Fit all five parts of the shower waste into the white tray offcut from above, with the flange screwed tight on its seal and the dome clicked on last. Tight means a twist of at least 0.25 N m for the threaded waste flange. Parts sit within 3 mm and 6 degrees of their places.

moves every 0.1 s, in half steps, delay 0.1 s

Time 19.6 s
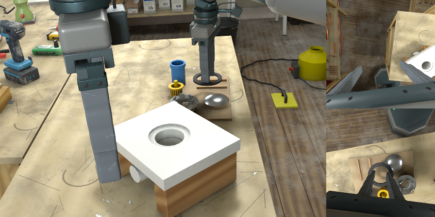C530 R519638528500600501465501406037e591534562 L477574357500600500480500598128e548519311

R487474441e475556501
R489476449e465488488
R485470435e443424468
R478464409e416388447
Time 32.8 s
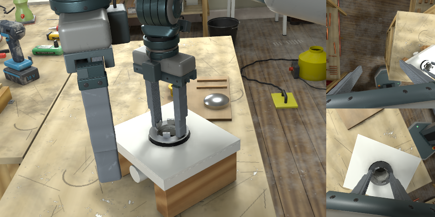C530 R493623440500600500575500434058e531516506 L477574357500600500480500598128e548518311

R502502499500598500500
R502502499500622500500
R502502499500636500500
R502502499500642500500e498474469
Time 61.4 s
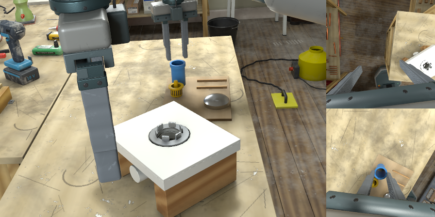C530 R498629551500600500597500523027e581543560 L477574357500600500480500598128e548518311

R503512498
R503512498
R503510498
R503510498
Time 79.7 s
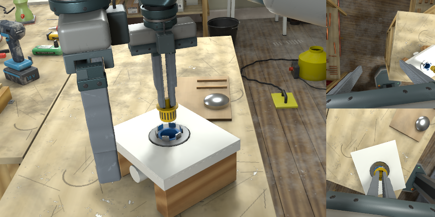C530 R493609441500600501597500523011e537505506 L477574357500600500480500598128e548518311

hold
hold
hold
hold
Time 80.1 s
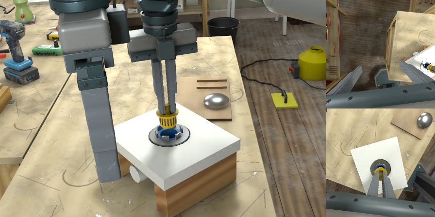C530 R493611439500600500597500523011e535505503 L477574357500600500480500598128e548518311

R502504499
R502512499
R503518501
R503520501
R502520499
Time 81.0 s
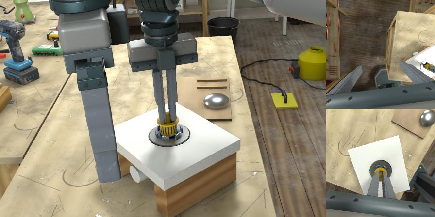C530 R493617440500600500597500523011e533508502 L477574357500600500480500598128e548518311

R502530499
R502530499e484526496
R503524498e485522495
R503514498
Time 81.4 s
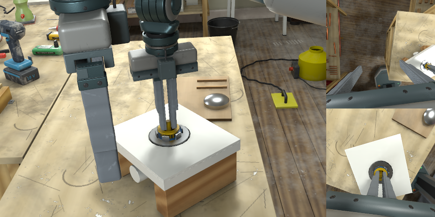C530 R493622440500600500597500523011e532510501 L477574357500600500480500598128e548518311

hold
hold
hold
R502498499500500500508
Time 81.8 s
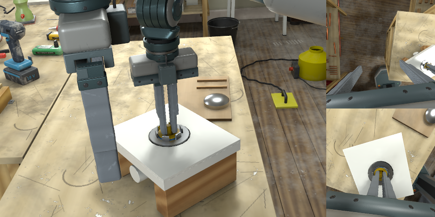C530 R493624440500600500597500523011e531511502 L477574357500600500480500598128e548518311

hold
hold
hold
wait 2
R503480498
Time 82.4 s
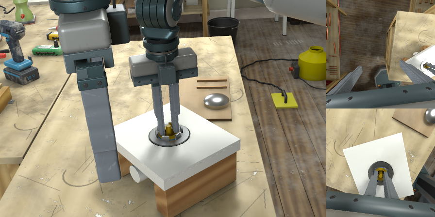C530 R493624440500600500597500523019e531511502 L477574357500600500480500598128e548518311

R504460502
R510440517
R519438537
R534462571e544494572
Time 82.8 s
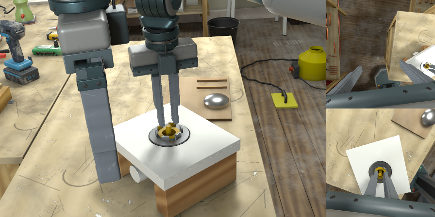C530 R493617441500600500597500523019e533509503 L477574357500600500480500598128e548518311

R545492599
R553520620
R555532623
R556538625e567546609
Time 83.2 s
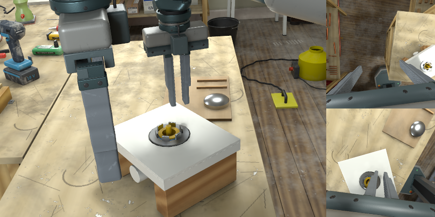C530 R500616458500600500597500523019e542508518 L477574357500600500480500598128e548518311

R557538624
R557538624
R557538624
R556538625
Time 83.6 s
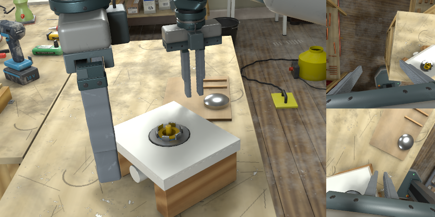C530 R510624482500600499597501523019e560519542 L477574357500600500480500598128e548518311

R556538625e607592598
R553536620e609610590
R550536612
R546540600
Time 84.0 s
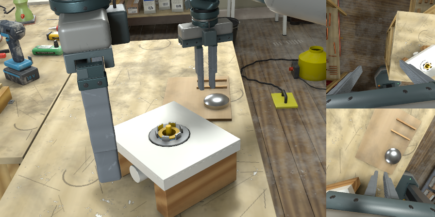C530 R518630501500600499597501523019e575533555 L477574357500600500480500598128e548518311

R541550587
R532554564e573660523
R521550541
R513532523
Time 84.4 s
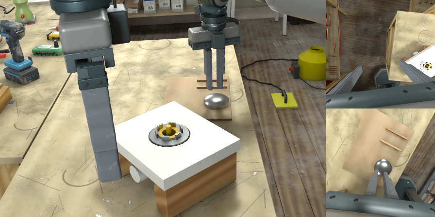C530 R524640515500600499597501523019e594568564 L477574358500600500480500598128e548519311

R507514508
hold
R503498501
hold
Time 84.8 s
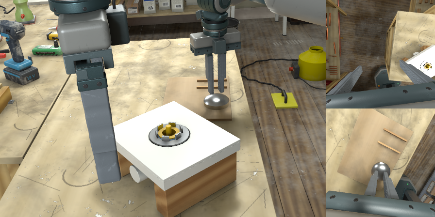C530 R525642516500600500597500523019e595569564 L477574357500600500480500598128e548519311

hold
R503498498500500500540
R503502498500500500540
R503506498500500500540
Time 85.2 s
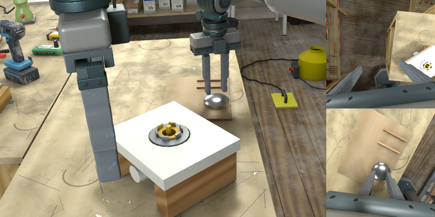C530 R525642516500600500597500523052e595568564 L477574357500600500480500598128e548519311

R504510500500500500527
R504510500
R504512500
R503510501
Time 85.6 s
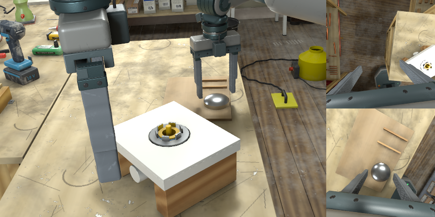C530 R525645516500600500597500523086e594567564 L477574357500600500480500598128e548519311

R503512501
R504510500
R504512500
R504510500
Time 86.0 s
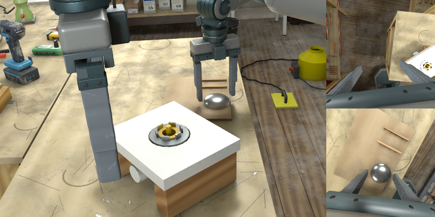C530 R525647516500600500597500523086e594567564 L477574357500600500480500598128e548519311

R503510501
R504510500
R504510500
R504510500
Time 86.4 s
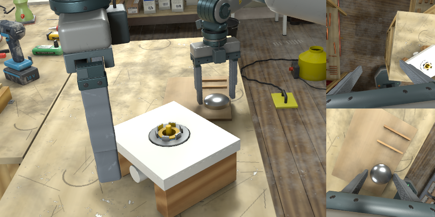C530 R525649516500600500597500523086e593565564 L477574357500600500480500598128e548519311

hold
R504502500
hold
hold
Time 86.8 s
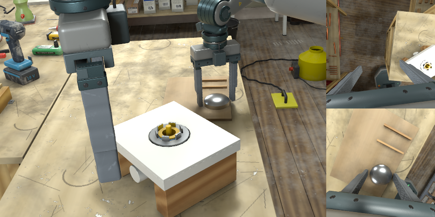C530 R525651516500600500597500523086e592564564 L477574357500600500480500598128e548519311

hold
hold
hold
R505496501
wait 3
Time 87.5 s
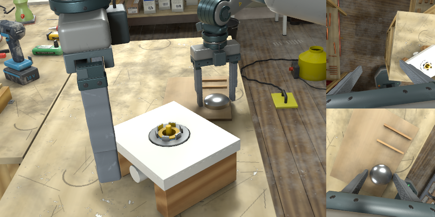C530 R525651516500600500597500523086e593564564 L477574357500600500480500598128e548519311

R504496500500500500475
hold
hold
hold
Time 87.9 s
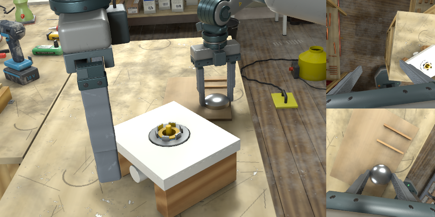C530 R525651516500600500597500523073e593564564 L477574357500600500480500598128e548519311

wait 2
R504478500
R502456496
R497424483
R491404468
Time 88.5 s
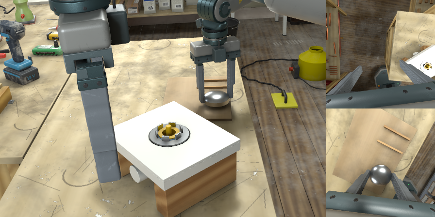C530 R525647516500600500597500523073e594567564 L477574357500600500480500598128e548519311

R482402448e438366485
R476416431e423340470
R470434416
R460446398
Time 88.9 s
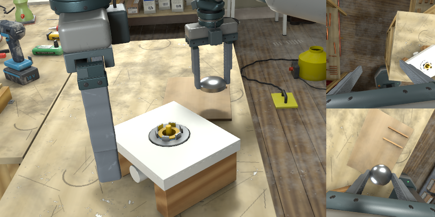C530 R521632508500600501597500523073e586549562 L477574357500600500480500598128e548518311

R454452383498500501500
R451456374
R449460368
R449460368e396430396
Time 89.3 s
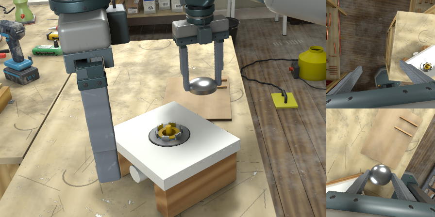C530 R513624488500600501597500523073e567524549 L477574357500600500480500598128e548519311

R449460370e404444394
R449458370e413454393
R449458370
R449458370
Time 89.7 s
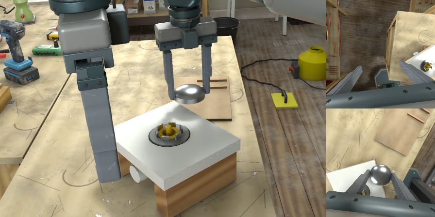C530 R504617466500600501597500523073e551513530 L477574357500600500480500598128e548518311

R452466376
R455480385e437488398
R465500407
R477516440
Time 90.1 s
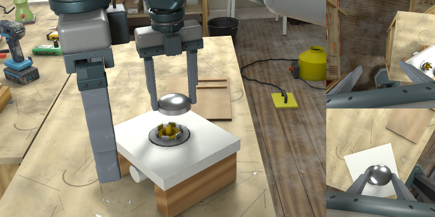C530 R495612446500600501597500523073e539506511 L477574357500600500480500598128e548518311

R489524469
R498518489
hold
hold
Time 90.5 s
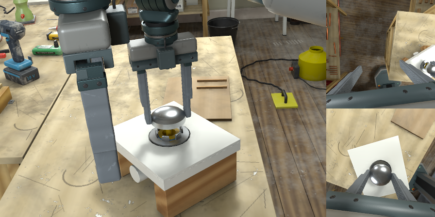C530 R493616440500600500597500523073e534508503 L477574357500600500480500598128e548518311

hold
hold
hold
hold
R501498497
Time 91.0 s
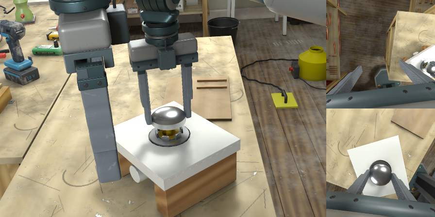C530 R493616440500600500597500523073e534508503 L477574357500600500480500598128e548518311

hold
R501498497
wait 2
R502504499
R503510501
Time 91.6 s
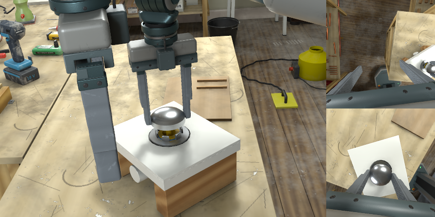C530 R493616440500600500597500523073e534508503 L477574357500600500480500598128e548518311

R503516501
R503518498
R503520498
R503518498
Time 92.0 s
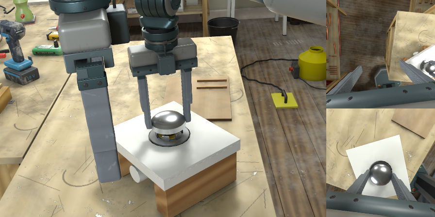C530 R493619440500600500597500523073e533509503 L477574357500600500480500598128e548518311

R502518499
R503514498
R503510498
hold
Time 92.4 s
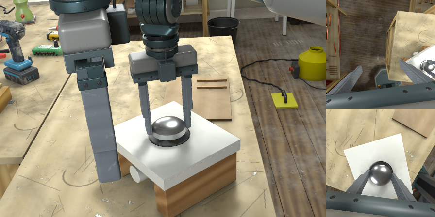C530 R493623440500600500597500523073e532510502 L477574357500600500480500598128e548518311

hold
hold
R502498499501498502510
R502498499501498502509
hold
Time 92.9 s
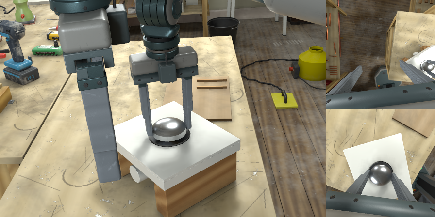C530 R493623440500600500597500523083e531511502 L477574357500600500480500598128e548518311

R502498499500500500500
hold
hold
hold
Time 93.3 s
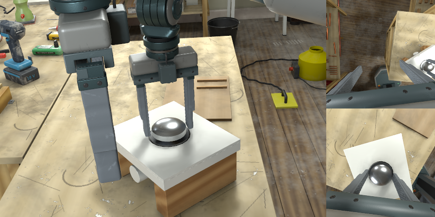C530 R493623440500600500597500523082e531511502 L477574357500600500480500598128e548518311

R503484498
R503470498e505496504
R503460498e507492505
R503464498e505494504
R503474498
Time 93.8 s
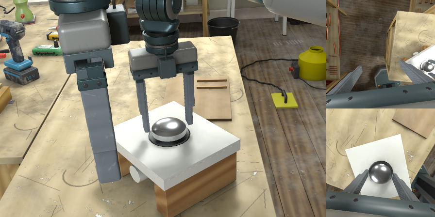C530 R493620440500600500597500523082e532509503 L477574357500600500480500598128e548518311

hold
hold
hold
hold
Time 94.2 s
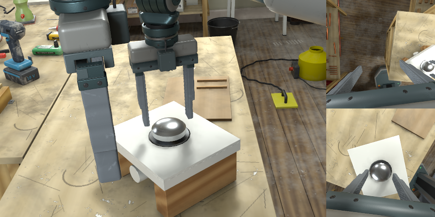C530 R493617440500600500597500523082e533508503 L477574357500600500480500598128e548518311

hold
R502500499500500500460
R502504499500500500460
R502508499500500500460
R502512499500500500473
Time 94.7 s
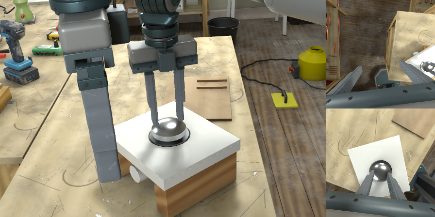C530 R493618440500600500597500523033e533509503 L477574357500600500480500598128e548518311

R503512498
R503512498
R503514498
R503520498
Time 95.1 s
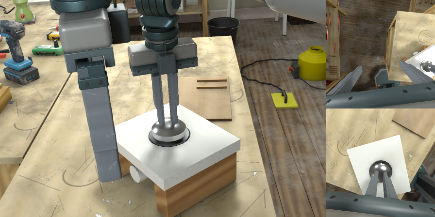C530 R493618440500600500597500523016e533509503 L477574357500600500480500598128e548518311

R502524499
R502528499
R503534501
R503538501
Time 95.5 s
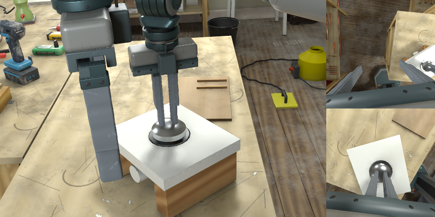C530 R493619440499600500597501523016e532509502 L478574357500600500480500598128e548518311

R503540498
R500500500
R502500499
hold
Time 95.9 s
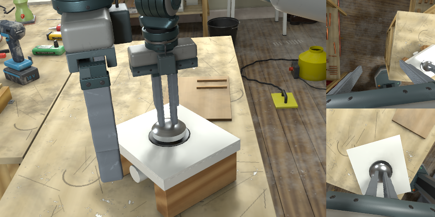C530 R493619440500600500597500523016e532509502 L477575357500600500480500598128e548519311

L504496500
hold
hold
R503482498501500502540
